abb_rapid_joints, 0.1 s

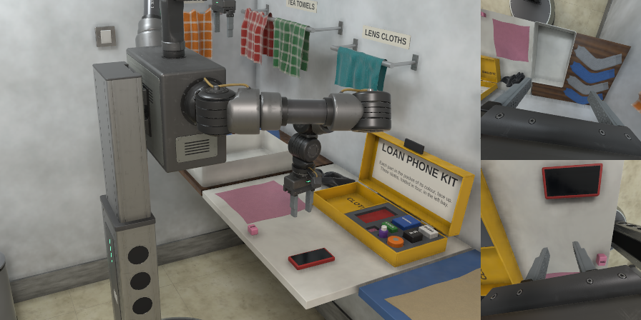R joints 91 27 -116 131 -70 -16 92, 371 -196 880, 1 0 -100, -99 -15 -1, 46. L joints -8 147 17 100 -79 55 118, 398 454 1318, 0 0 -100, 0 100 0, 110. Torso joints 769. Base. Camera -403 -1389 1648, 39 83 -39, 90 -43 1
T_ROB_R: MoveAbsJ [91.4,27.0,-115.9,130.5,-69.7,-15.6,92.1], vmax, fine, tool0;
T_ROB_R: g_MoveTo 45.8;
T_ROB_L: MoveAbsJ [-7.5,146.7,16.9,99.6,-79.3,55.4,118.4], vmax, fine, tool0;
T_ROB_L: g_MoveTo 110.0;
Set_torso [769.4];
Set_base [0.0,0.0,0.0];

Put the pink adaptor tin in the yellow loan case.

T_ROB_R: MoveAbsJ [90.6,19.8,-117.2,135.3,-69.9,-18.5,108.6], vmax, fine, tool0;
T_ROB_L: MoveAbsJ [-7.5,146.7,17.0,99.7,-79.3,55.4,118.4], vmax, fine, tool0;
